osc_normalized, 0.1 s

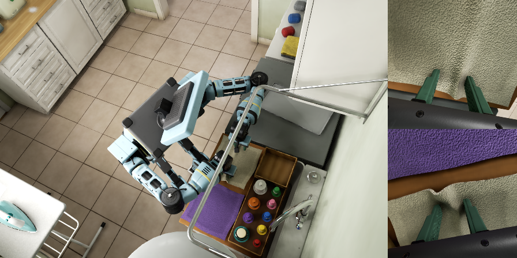R 434 47 38, 0 1 -100, -96 -27 0, 38. L 387 220 38, 1 0 -100, -96 -29 0, 44. Base. Camera 879 -318 1596, -43 25 -87, 72 68 -16

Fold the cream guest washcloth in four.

[0.000, 0.000, -0.003, 0.003, -0.002, 0.000, 0.37, 0.000, 0.000, 0.000, 0.002, -0.004, 0.001, 0.30, 0.000, 0.000, 0.000]
